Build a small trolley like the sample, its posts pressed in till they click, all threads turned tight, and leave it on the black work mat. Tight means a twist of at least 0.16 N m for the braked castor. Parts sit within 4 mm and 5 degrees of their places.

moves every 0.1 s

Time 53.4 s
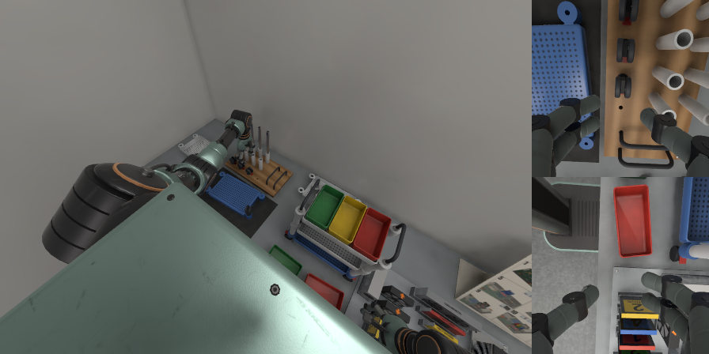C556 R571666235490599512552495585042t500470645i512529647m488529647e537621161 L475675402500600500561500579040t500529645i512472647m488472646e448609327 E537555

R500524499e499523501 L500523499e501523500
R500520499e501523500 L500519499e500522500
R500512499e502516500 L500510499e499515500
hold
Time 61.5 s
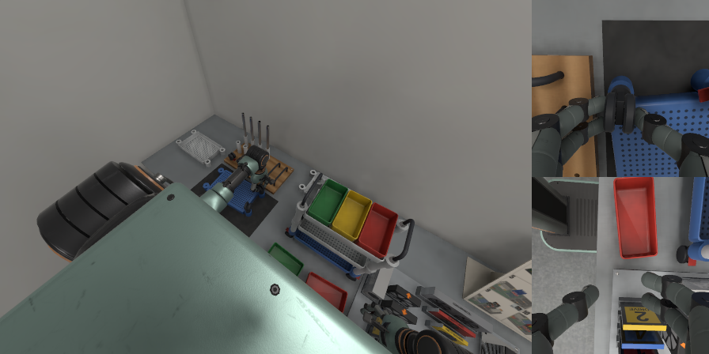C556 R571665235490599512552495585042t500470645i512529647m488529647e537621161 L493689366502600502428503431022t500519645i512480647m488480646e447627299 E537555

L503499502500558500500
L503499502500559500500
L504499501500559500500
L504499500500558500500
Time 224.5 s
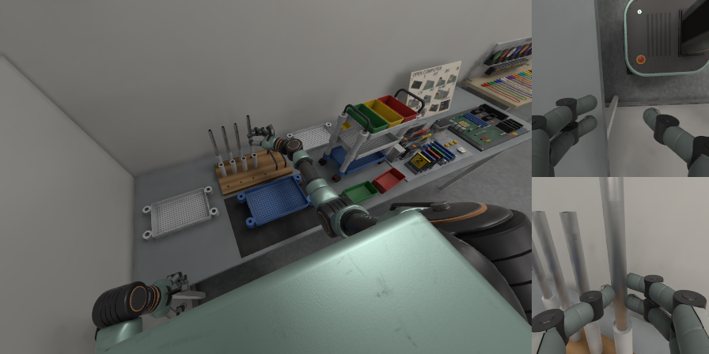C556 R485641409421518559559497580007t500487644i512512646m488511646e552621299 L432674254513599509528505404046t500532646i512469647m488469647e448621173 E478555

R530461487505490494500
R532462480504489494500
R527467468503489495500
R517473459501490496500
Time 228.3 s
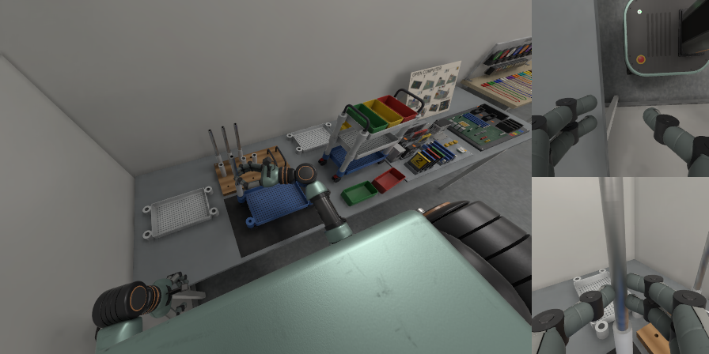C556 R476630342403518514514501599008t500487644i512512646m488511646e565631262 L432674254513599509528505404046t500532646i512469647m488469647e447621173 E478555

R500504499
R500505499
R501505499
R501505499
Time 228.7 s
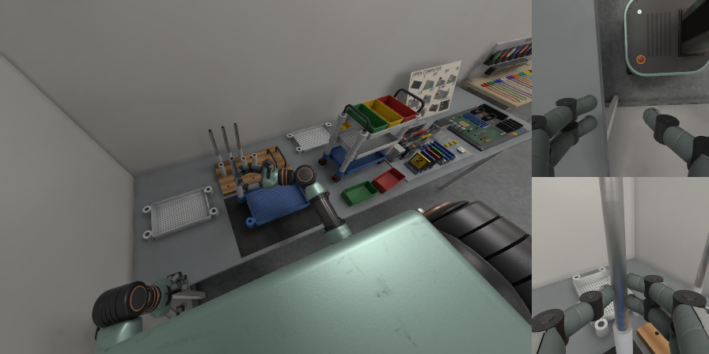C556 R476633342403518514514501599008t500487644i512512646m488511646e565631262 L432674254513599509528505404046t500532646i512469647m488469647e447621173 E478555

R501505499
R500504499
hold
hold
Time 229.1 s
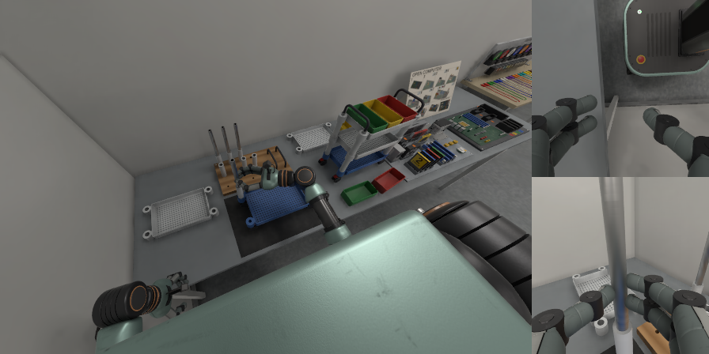C556 R476634342403518514514501599008t500487644i512512646m488511646e565631261 L432674254513599509528505404046t500532646i512469647m488469647e447621173 E478555

hold
R501503500
R501505500
R500508499
R500511499
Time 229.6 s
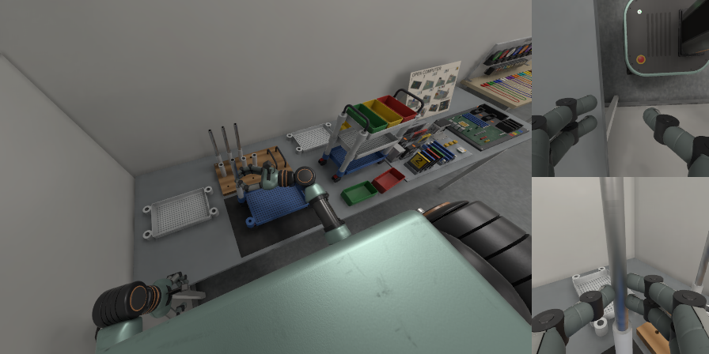C556 R476634342402517514514500599008t500487644i512512646m488511646e564631262 L432674255513599509528505404046t500532646i512469647m488469647e447621173 E478555

R501512499
R501513500t500533479i500472485m500473486
R501513500
R501514499
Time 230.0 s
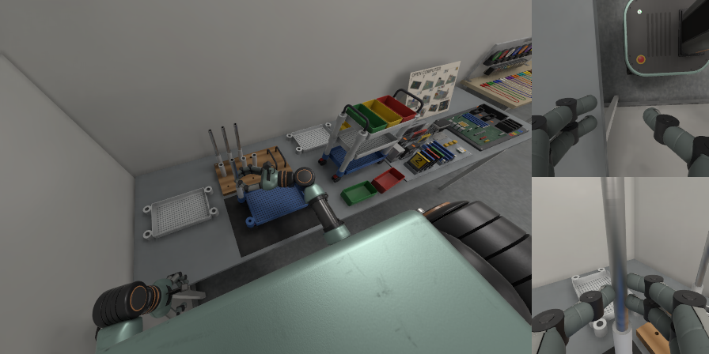C556 R475635343402516514514500599007t500487644i512512646m488511646e564631262 L432674255513599509528505404046t500532646i512469647m488469647e447621174 E478555

hold
hold
R500502500499500499500
R500503500499500498500t500526485i500478489m500479490
R500503499499500498500t500509496i500492497m500493497
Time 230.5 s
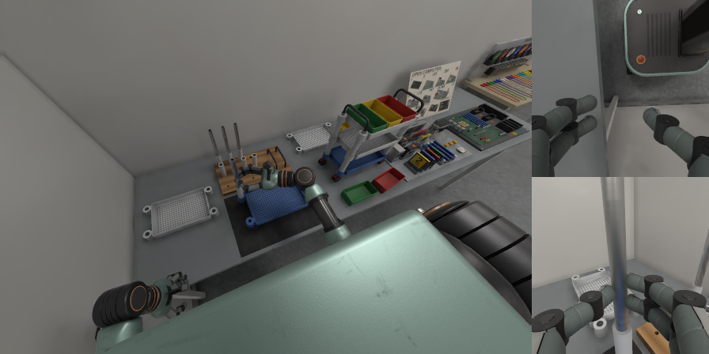C556 R476634342402516514514500599007t500487644i512512646m488511646e564631262 L432674255513599509528505404046t500532646i512469647m488469647e447621174 E478555

R500501499t500499500i500501500m500501500
R500501499t500498500i500502500m500502500
R502500499t500497500i500503500m500503500
R509499498t500497500i500504500m500504500
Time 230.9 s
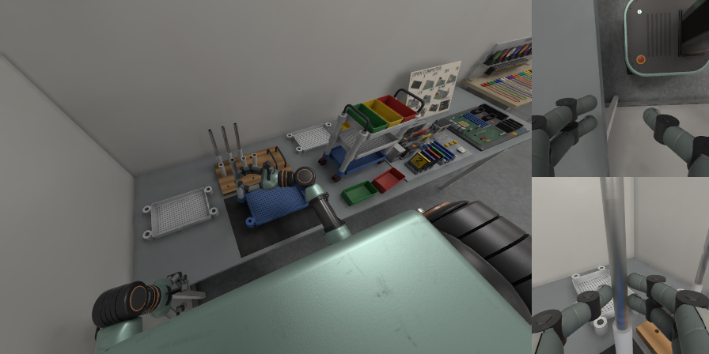C556 R476635342403518514514501599013t500484644i512515647m488514646e565631261 L432674254513599509528505404046t500532646i512469647m488469647e447621173 E478555

R519496498t500492500i500509499m500509500
R527496507500503500500t500494501i500507500
R529498519500506500500t500495501
R521504534500509500500
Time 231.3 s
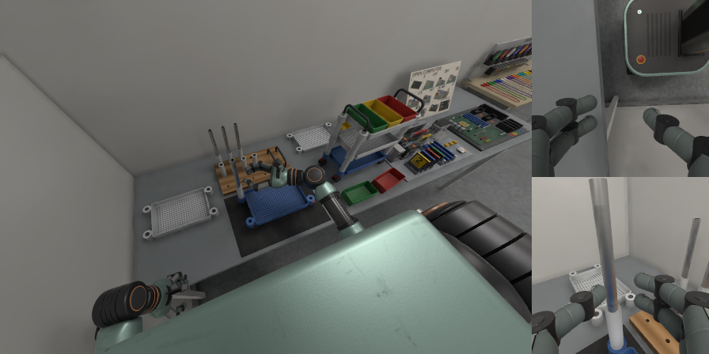C556 R485634345403519518518501598027t500477645i512522646m488522646e576629264 L432674254513599509528505404046t500532646i512469647m488469647e447621173 E478555

R510509543501511500500
R500512548501512500500
R494514547500512499500
R491514547500513499500
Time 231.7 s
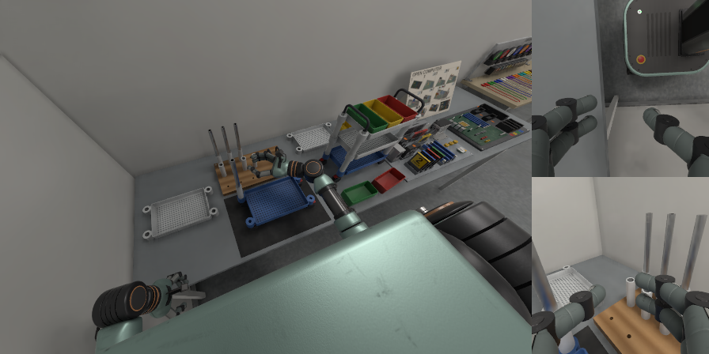C556 R487639364407519533533500594029t500477645i512523647m488523646e572629272 L432674254513599509528505404046t500532646i512469647m488469647e447621173 E478555

R490514547500513500500
R489514547501513500500
R488514545500513499500
R486512541500512499500
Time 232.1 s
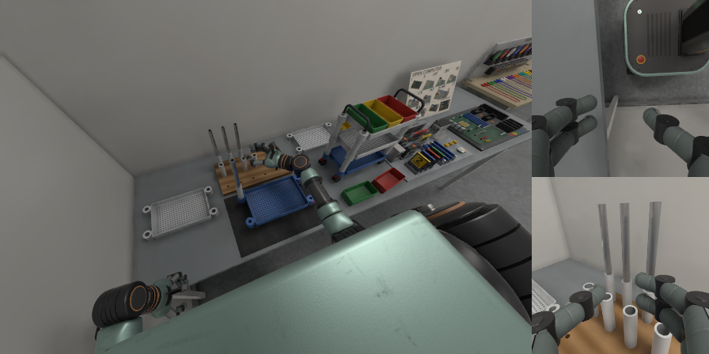C556 R483645384415519548549500587029t500477645i512523647m488523646e560628281 L432674254513599509528505404046t500532646i512469647m488469647e447621173 E478555

R486510536500512499500
R488508527500509499500
R491505519500507499500
R494502510
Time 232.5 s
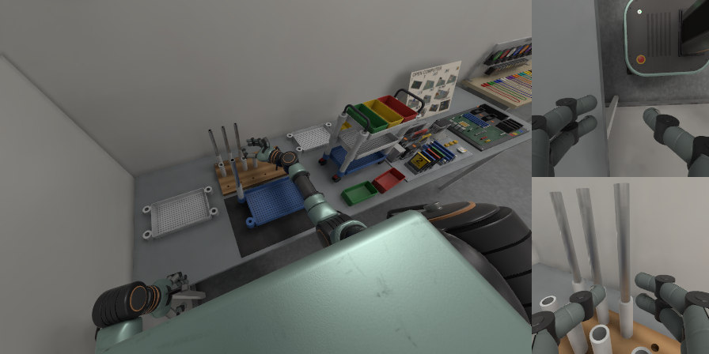C556 R478649397422519559560499580029t500477645i512523647m488523646e550626288 L432674254513599509528505404046t500532646i512469647m488469647e447621173 E478555

hold
hold
hold
R501499499
R500499500
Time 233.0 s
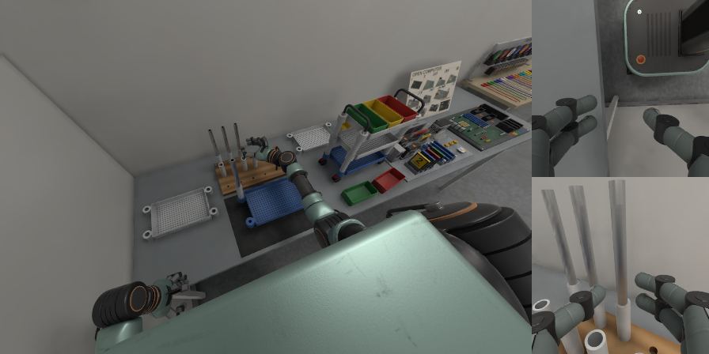C556 R477649398422520560561499579029t500477645i512523647m488523646e549626289 L432674254513599509528505404046t500532646i512469647m488469647e447621173 E478555

R495500504
R490500508500501501500
R486500510500501502500
R486500510
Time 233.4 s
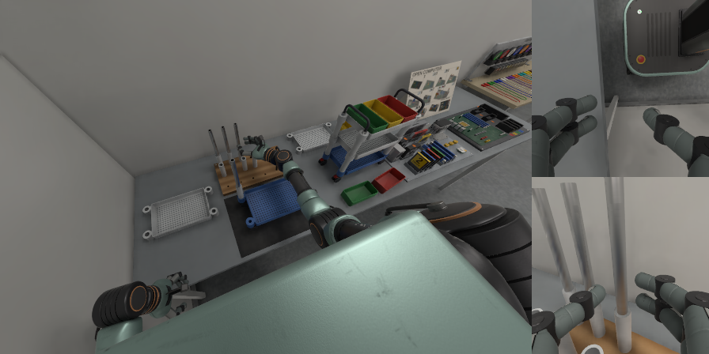C556 R473649401423518561562500579029t500477645i512523647m488523646e546624292 L432674254513599509528505404046t500532646i512469647m488469647e447621173 E478555

R487500510501500501500
R489501508
R494501504
hold
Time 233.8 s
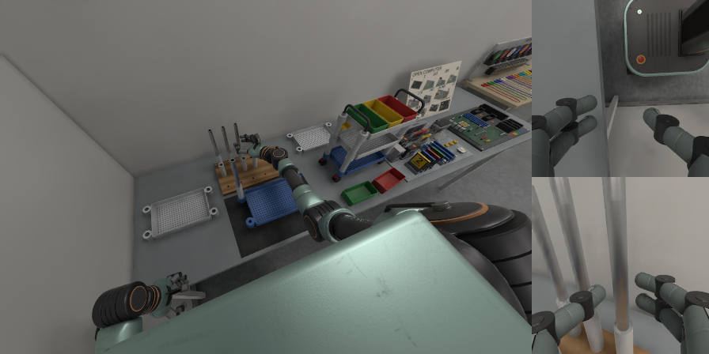C556 R469650404422517561562500579029t500477645i512523647m488523646e542622296 L432674254513599509528505404046t500532646i512469647m488469647e447621173 E478555

hold
Rt500504500i500496500m500497500
Rt500505500i500495500m500496500
Ri500495500m500496501
Rt500505500i500495500m500496501
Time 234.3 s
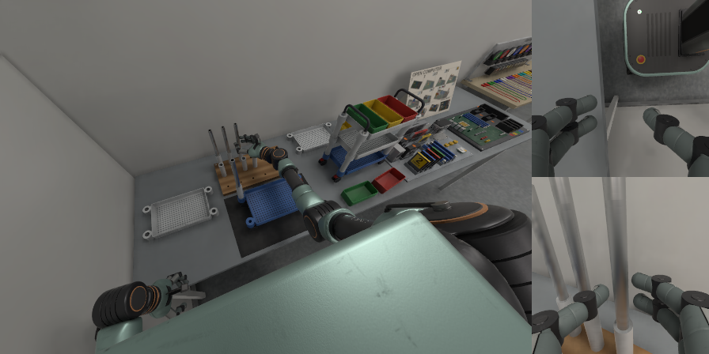C556 R469650404423517561562500579021t500481645i512519647m488520646e542622296 L432674254513599509528505404046t500532646i512469647m488469647e447621173 E478555

Rt500505500i500495500m500496500
Ri500495500m500495500
Rt500505500i500495500m500494500
Rt500499500i500499500
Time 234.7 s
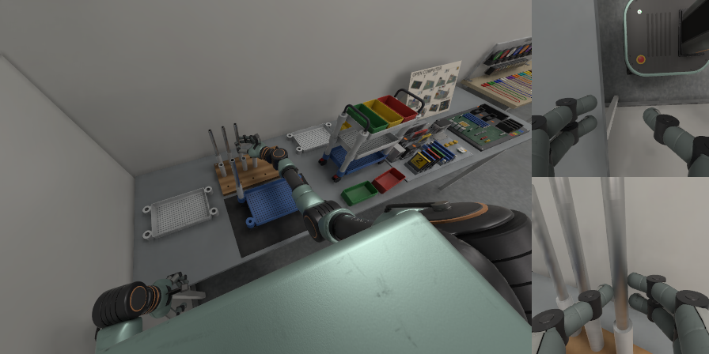C556 R469650404423518561562500579013t500485646i512515647m488515647e542622296 L432674254513599509528505404046t500532646i512469647m488469647e447621173 E478555

Rt500499500m500495500
Rt500508497i500493498m500495498
Rt500523489i500483493m500485493
Rt500534480i500474487m500476487
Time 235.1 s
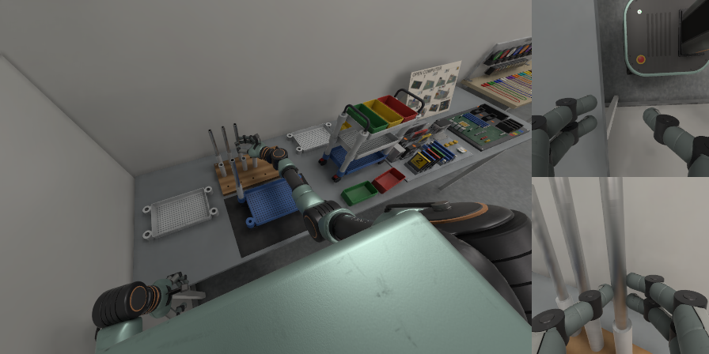C556 R469650404423518561562500579011t500485646i512513647m488512647e542622296 L432674254513599509528505404046t500532646i512469647m488469647e447621173 E478555

Rt500536476i500471484m500473485
Rt500534477
Rt500533478i500470484m500473485
hold
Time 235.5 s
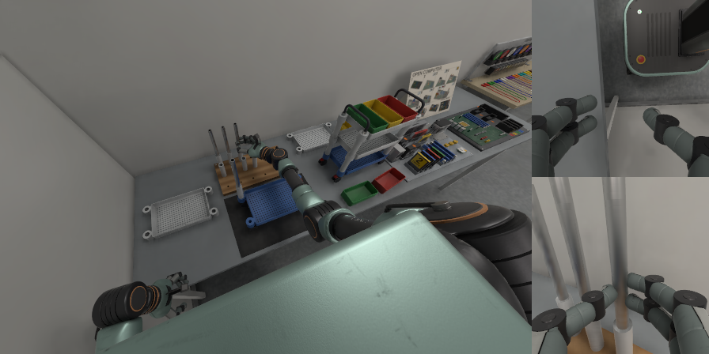C556 R469650404423518561562500579006t500489644i512513647m488512646e542622296 L432674254513599509528505404046t500532646i512469647m488469647e447621173 E478555

Rt500532479
R500497500t500529483i500473486m500476488
R501488500t500526486i500476488m500479490
R503476501500501500500t500522489i500478490m500482492
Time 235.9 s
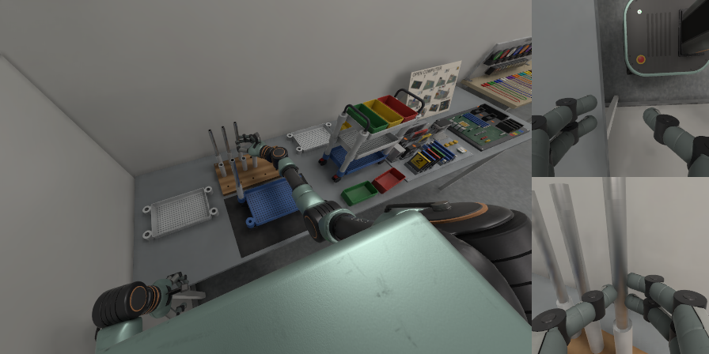C556 R469647404423518561562500579007t500488644i512513647m488511646e542622296 L432674254513599509528505404046t500532646i512469647m488469647e447621173 E478555

R512467503501504499500t500519491i500481491m500485493
R522461507501507498500t500516493i500484493m500488495
R533460508501510497500
R540462505501512497500
